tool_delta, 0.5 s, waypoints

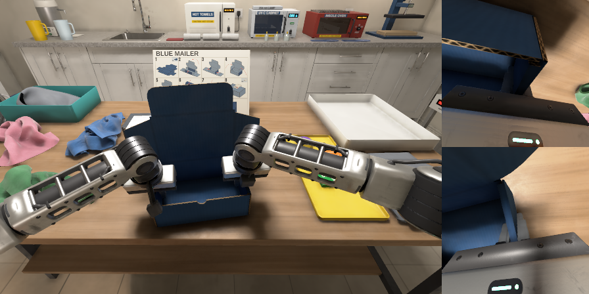R 55 438 429, -4 92 39, 99 -1 13, 9. L -167 446 391, -4 93 37, -99 0 -12, 9. Base. Camera 1270, 0 59 81, 100 0 0

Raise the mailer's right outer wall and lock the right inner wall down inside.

R500498511501502499499 L507500516500496502491 B500500500
